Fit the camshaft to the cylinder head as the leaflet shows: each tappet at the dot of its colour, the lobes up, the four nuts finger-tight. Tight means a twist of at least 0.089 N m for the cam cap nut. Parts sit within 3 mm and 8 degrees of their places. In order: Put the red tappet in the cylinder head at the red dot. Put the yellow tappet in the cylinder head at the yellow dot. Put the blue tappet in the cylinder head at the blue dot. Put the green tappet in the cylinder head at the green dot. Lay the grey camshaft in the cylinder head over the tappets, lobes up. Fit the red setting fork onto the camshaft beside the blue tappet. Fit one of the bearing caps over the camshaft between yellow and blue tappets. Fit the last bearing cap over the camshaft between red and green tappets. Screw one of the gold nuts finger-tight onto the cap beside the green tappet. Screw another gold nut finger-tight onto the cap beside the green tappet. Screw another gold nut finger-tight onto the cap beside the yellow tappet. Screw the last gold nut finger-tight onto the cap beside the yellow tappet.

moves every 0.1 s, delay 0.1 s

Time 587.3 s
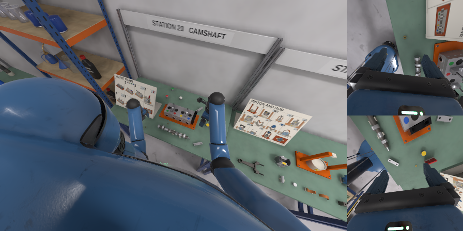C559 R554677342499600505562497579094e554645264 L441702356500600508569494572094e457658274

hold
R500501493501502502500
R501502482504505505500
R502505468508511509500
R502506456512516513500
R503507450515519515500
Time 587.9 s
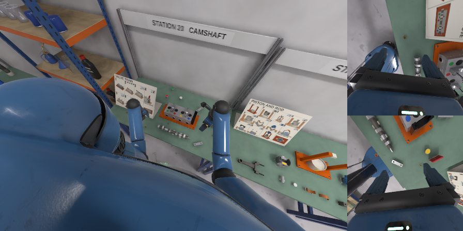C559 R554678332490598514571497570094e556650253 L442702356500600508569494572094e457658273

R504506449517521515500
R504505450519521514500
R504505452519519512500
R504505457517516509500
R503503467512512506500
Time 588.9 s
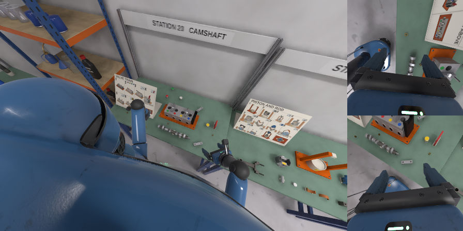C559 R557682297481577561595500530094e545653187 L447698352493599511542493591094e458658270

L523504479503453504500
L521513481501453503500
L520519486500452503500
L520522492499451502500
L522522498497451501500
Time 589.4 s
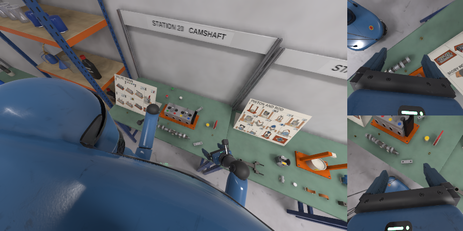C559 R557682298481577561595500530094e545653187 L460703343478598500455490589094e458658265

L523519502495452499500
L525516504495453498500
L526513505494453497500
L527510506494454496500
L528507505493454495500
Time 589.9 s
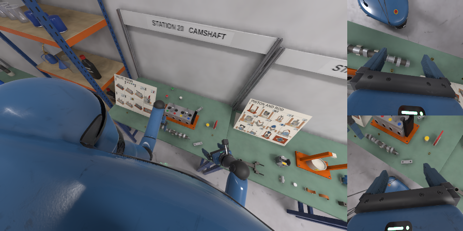C559 R557682297481577561595500530094e544653187 L473713344492596474402497520094e461657280

L530504503493455494500
L531500500493456493500
L531495496493456492500
L529491492493456492500
L526488489494456492500
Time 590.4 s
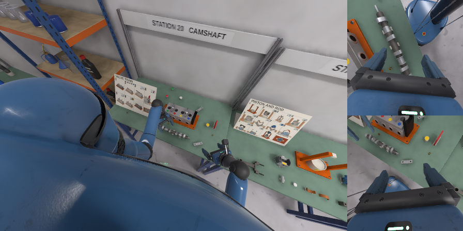C559 R557682297481577561595500530094e544653187 L490713344528591469421504439094e461656284

L523486486495457492500
L520484485496457492500
L518484484496457492500
L515483483497457492500
L513482482499457493500
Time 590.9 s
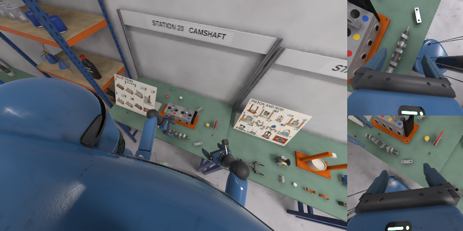C559 R557682297481577561595500530094e545653187 L502705337556583498492503400094e458658262

L511482481500459494500
L508483481500462495500
L506484483501467496500
L505486485502472496500
L503490491501483497500
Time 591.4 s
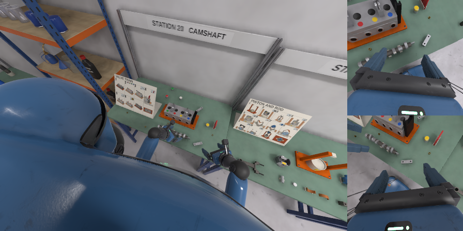C559 R557682298481577561595500530094e544653187 L506696327550578538559501419094e445651234

L501496497500494498500
hold
hold
hold
B503503503
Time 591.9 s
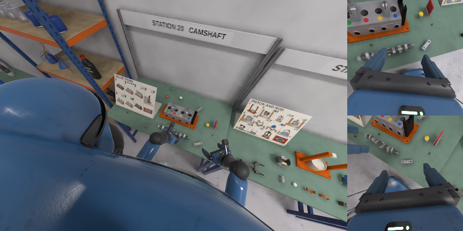C559 R557682297481577561595500530094e544653187 L507695325548577543567500426094e437649231

B508510508
B514518514
B520525520
B527532526
B531539531
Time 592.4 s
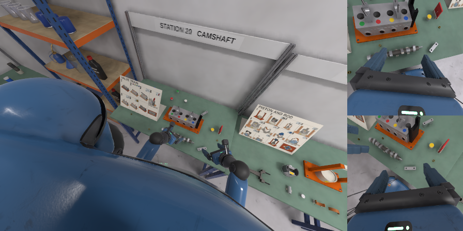C559 R557682298481576561595500530094e544653186 L507694326548576544567500426094e438649232

B534544535
B537547538
B539549540
B539550541
B539550541
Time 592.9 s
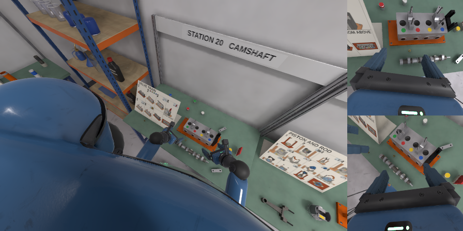C559 R557682298481577561595500530094e545653183 L507695325548577543567500426094e438649229

B538548539
B536546537
B532541533
B528535529
B523528524
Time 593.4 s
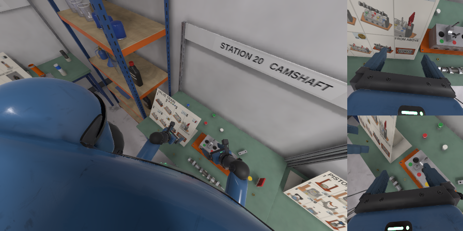C560 R557682297481577561595500530094e545653183 L507695324548577543567499426094e439648228

B517521518
B511514511
B505506505
hold
hold
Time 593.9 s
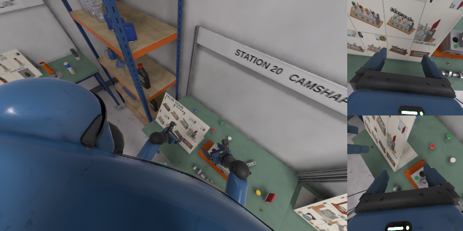C559 R558682297481577561595500530094e545653186 L507695325548577543567499426094e438649230

hold
hold
hold
hold
hold
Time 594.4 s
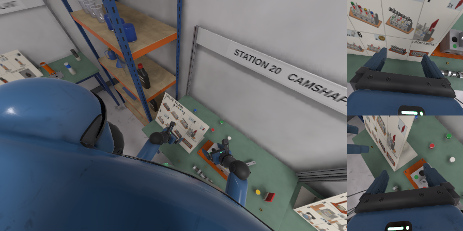C559 R557682297481577561595500530094e545653187 L507695325548577543567500426094e437649231

hold
hold
hold
R504506509500499500460
R509513520500498500460
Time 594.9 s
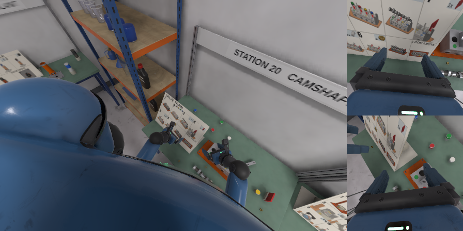C559 R557682298481577561595500530094e544653187 L507695325548576543567500426094e437649232

R514520531500497500460
R517526540500496500500
R521530545500496500500
R522530546500495500467
R522531546500495500500
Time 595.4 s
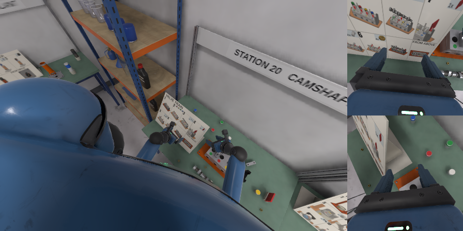C559 R567696318476577559593500537060e550658206 L507695325548577543567500426094e437649231

R522531547500495499500
R521531547500495499500
R521531546500495500500
R520531541500495500500
R518529536500496499500
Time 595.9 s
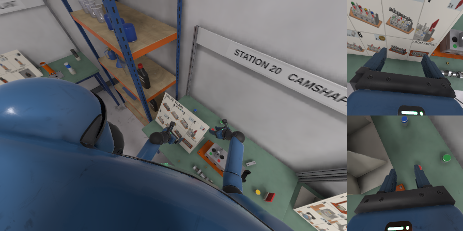C559 R579714344470577557589501546048e563656236 L507695325548577543567500426094e437649231

R512525525500498499500
R507520514
R503512505
hold
R499500499
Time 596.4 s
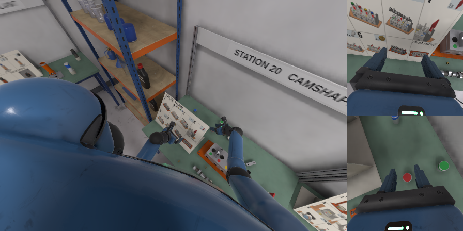C559 R584724353468577556587500549048e571648253 L507695325548577543567500426094e437649231

hold
hold
hold
R501509499
R502518497
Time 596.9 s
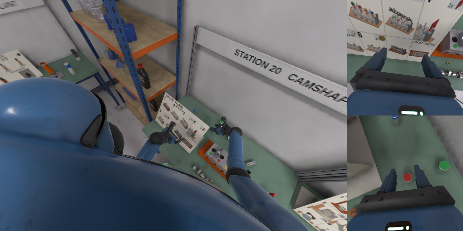C559 R583725353469577556587500549048e571649253 L507695325548577543567500426094e437649231

R501519498
R501515499
R501508500
hold
hold
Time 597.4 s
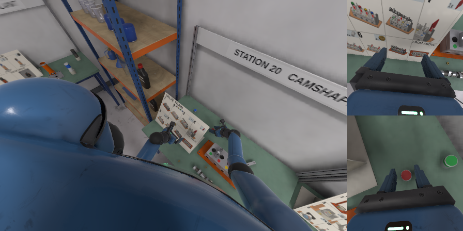C559 R584733353469577556587500549048e573646258 L507695325548577543567500426094e437649231

R499500499500499500460
R499500499500499500460
R500500500500500500460
R501500500500500500460
R500500500500500500469
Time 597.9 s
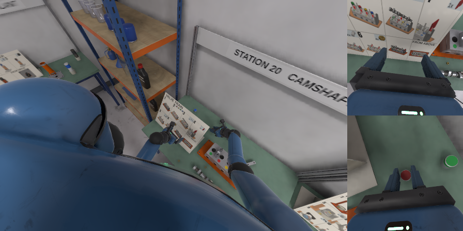C559 R584733352468577556587500550030e574646258 L507695325548576543567500426094e437649231

hold
hold
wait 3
R500492497
R501483492
R501474483501499501500
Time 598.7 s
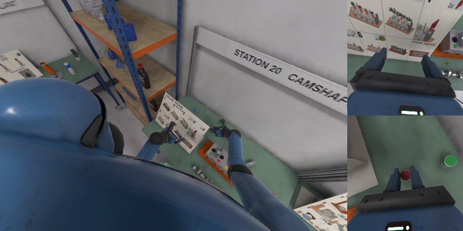C559 R584730351468577555587500550028e573647256 L507695325548577543567500426094e437649231

R500467474501498501500
R499461466500496500500
R500456460500495500500
R500455456500495501500
R500455455500494501500
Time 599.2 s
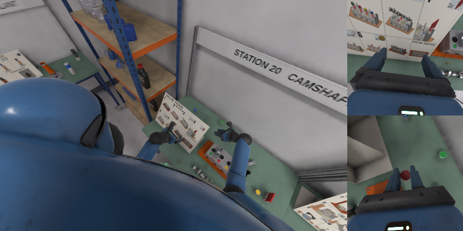C559 R584710334466577554584499554028e565655236 L507695325548576543567500426094e437649232

R500455456500494501500
R500455456500494500500
R500460456499494500500
R500466456499494501500
R500482460500495501500
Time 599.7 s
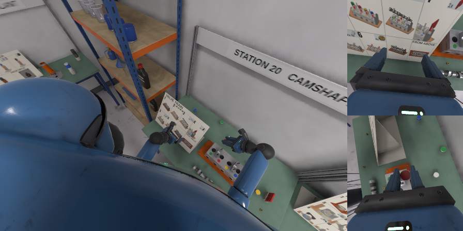C559 R584686309460577550578500562028e558658221 L507695325548576543567500426094e437649231

R500500466500496501500
R500520474500496500500
R500537481500496500500
R500545488500497500500
R500547493500497500500
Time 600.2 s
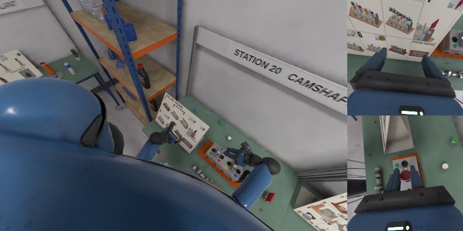C559 R584695294456576547573500568028e551658214 L507695325548576543567500426094e437649232

R500538496
R500526498499499499500
R500513499
R500504500500500500500
hold
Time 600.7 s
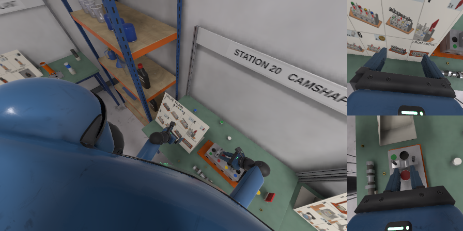C559 R584710292455577546571500570028e550658213 L507695325548577543567500426094e437649231

hold
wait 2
R499500502
R499502502
R499504501
R500504500
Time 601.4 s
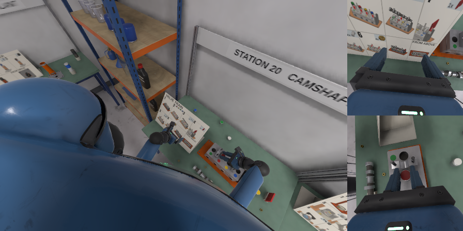C559 R584710293455577546571500570028e551658213 L507695325548577543567500426094e437649231

R500504500
R500505500
R500505500
R500507501
R500506501
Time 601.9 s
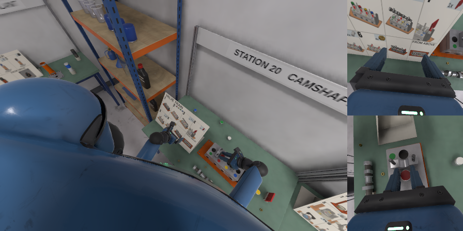C559 R584713293455576546572500570028e551658214 L507695325548576543567500426094e437649232

R500504501500500500510
R500502501500500500506
hold
hold
hold
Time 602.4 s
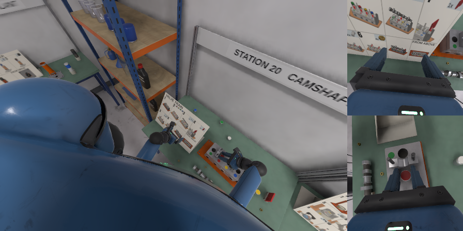C559 R584715293455577546571500570038e551658214 L507695325548576543567500426094e437649232

hold
hold
R500499499
hold
hold
R500494500 L498491510
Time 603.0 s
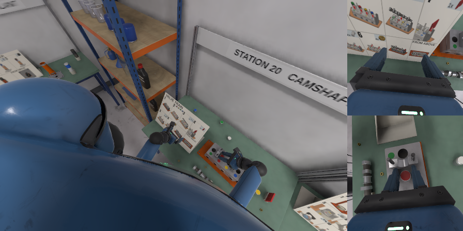C559 R584715293455577546571500570035e551658214 L507695325548576543567500426094e437649232

R500486501 L495481521
R500477502500501500500 L492472532
R501469505500504500500 L491464541
R502461511500516500500 L490459546
R503457518500528500500 L489457549
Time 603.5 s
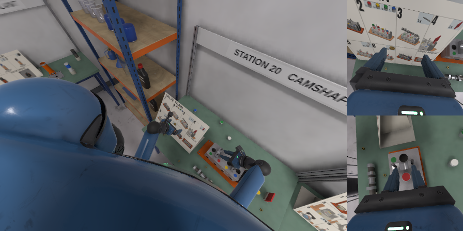C559 R584705294456577547573500568035e550658213 L504683339548576543567500426094e448654240

R504458524500534500500 L488457549
R505462528501536500500 L487457548
R506468531501535500500 L488457548
R507473531501532500500 L490457548
R506478527501524500500 L490459547
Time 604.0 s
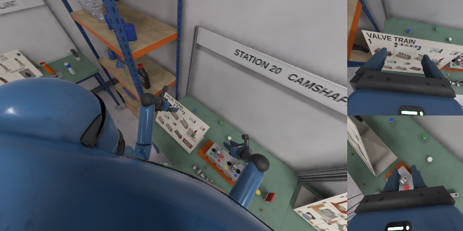C559 R587684307492577563599500513035e548657207 L498659365548576543567499426094e460658274

R503485520501516500500 L491462543
R501493511501508500500 L493470533
L495479521
L496489509
R500499498 L499496502
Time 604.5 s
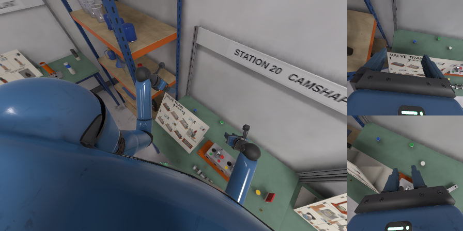C559 R588677316509576564599500487035e551658209 L493641385548577543567499426094e461651302

L500499499
hold
hold
hold
B500500498
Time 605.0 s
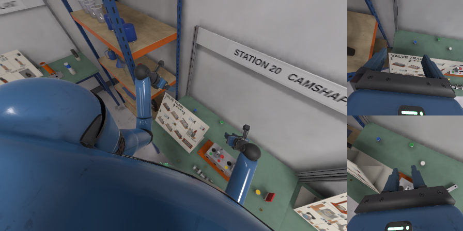C559 R588677316509576564599500487035e551658210 L493640386548576543567500426094e461650303

B500500492
B500500482
B500500473
B501501464
B501501456
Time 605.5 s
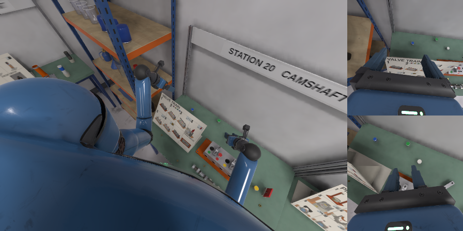C559 R589677316509576564599500487035e551658209 L493640386548576543567499426094e462650304

B501501448
B501501442
B501502435
B501502430
B501502426
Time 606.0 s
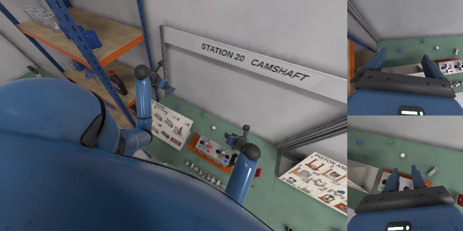C559 R589677316509576564599500487035e551658210 L493640386548576543567500426094e461650303

B502501423
B502501421
B501502421
B501502420
B502502422
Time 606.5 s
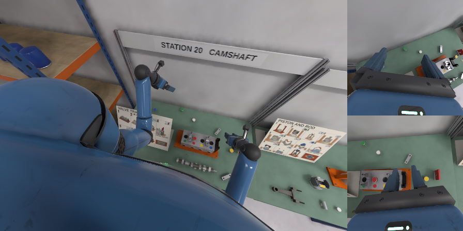C559 R588677316509576564599500487035e551658210 L493640386548577543567500426094e461650303

B502502424
L500500500 B501501428
B501501433
B501501438
B501501445
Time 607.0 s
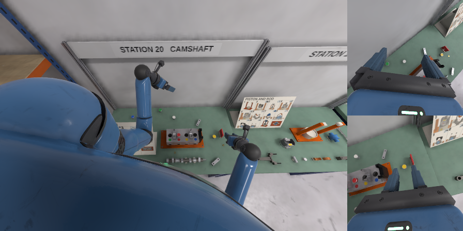C559 R589677316509576564599500487035e551658210 L493640386548577543567500426094e461650303

B501501452
B501501460
B500501469
B500501478
B500500487
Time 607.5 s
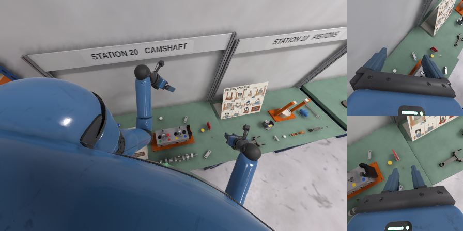C559 R588677316509576564599500487035e551658210 L493640386548577543567500426094e461650303

hold
hold
hold
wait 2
R500500500 L500501500
R500501500
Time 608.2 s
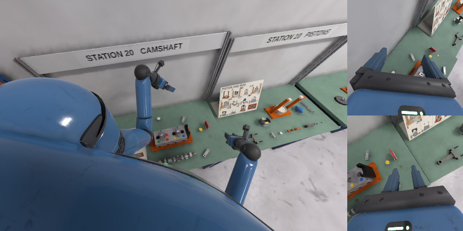C559 R589677316509576564599500487035e551658210 L493640386548576543567500426094e461650303

hold
hold
hold
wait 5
R494508508501498500500
R487517517501496500500
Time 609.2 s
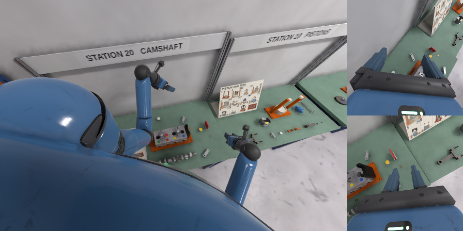C559 R588678317508576564599500487035e551658210 L493640386548576543567500426094e461650303

R479527527501494500500
R473535534500492500514
R470540538498489500500
R468542539495488500500
R468544538490488499500
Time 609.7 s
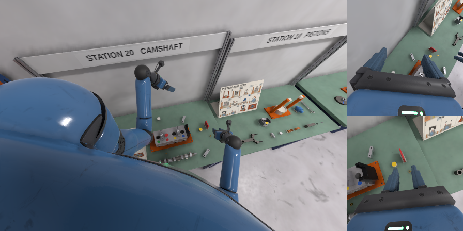C559 R575696334499577564600500503035e554658218 L493640386548576543567500426094e461650303

R469544536485488499500
R471543534484489498500
R475540529485491497500
R482532519489494498500
R490523511494497499500
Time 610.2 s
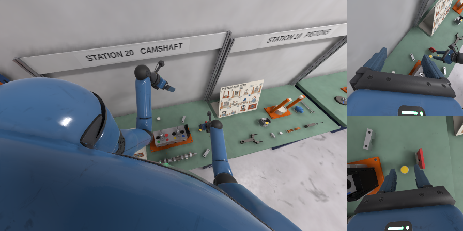C559 R560720352491591540598499522049e557652247 L493640386548577543567500426094e461650303

R497513503
R499503500
R500500499500500500500
hold
hold
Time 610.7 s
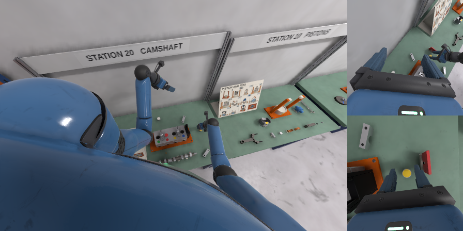C559 R558724354491592537597500523049e557649256 L493640386548576543567500426094e461650303

hold
R500509500
R501519499499500500500
R501520499
R501515500
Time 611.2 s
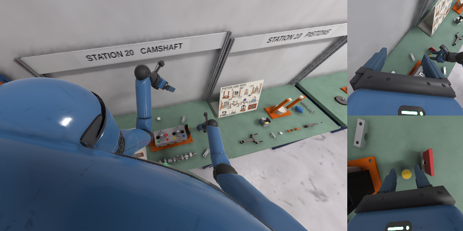C559 R559730354491593536597500523049e557648257 L493640386548576543567500426094e461650303

R500509499
hold
hold
R500499500500500500460
R500500500500500500460
R500500500500500500460
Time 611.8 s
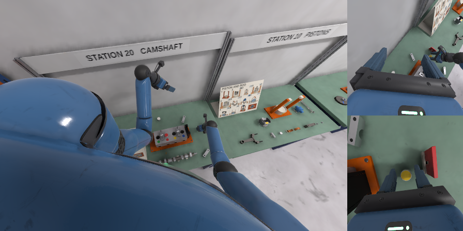C559 R559733354491593536597500523049e558647260 L493640386548576543567500426094e461650303

hold
R500499500500500500460
R500500500500500500469
hold
hold
hold
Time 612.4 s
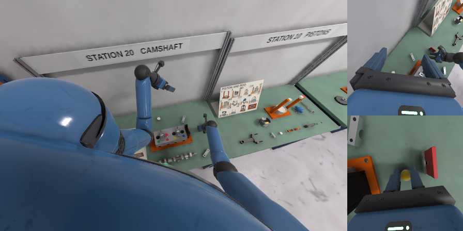C559 R559733354491593536597500523029e558647260 L493640386548576543567500426094e461650303

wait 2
R500491499501498500500
R500480500503496501500
R498466500505492502500
R495454500508486503500
R491444500510481504500
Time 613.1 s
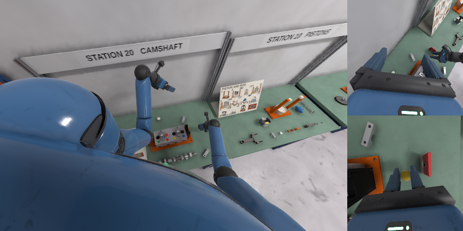C559 R558722354486590540595500533029e558650254 L493640386548576543567500426094e461650303

R486439498511477506500
R480439496510475507500
R474441495508474507500
R468449492506474506500
R462459489504475505500
